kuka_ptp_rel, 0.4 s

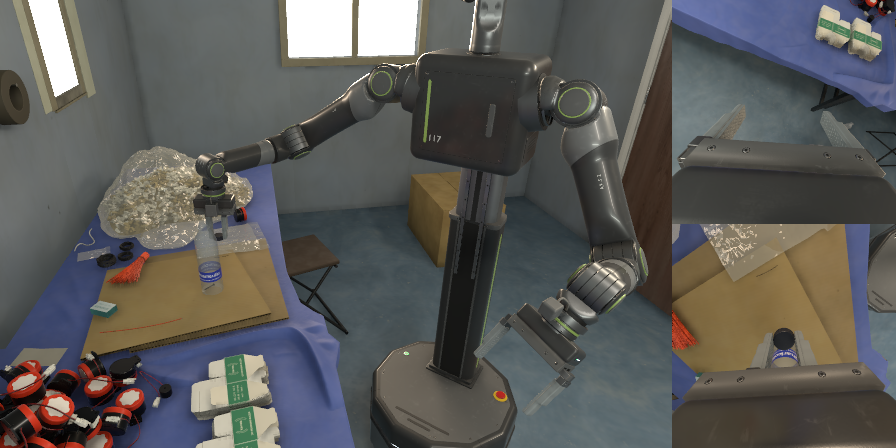R joints 10 55 72 54 -88 -46, 440 -594 146, 3 0 -100, -56 83 -1, 29. L joints 18 28 95 -129 78 -18, 585 283 205, 47 -41 -78, -49 -86 16, 110. Torso joints 824. Camera 1209 372 786, -73 -51 -46, -57 82 0

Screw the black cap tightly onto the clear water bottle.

R: PTP_REL {A1 7.50, A2 3.22, A3 5.34, A4 2.06, A5 -11.60, A6 5.35}
R: GRIP(0.0)
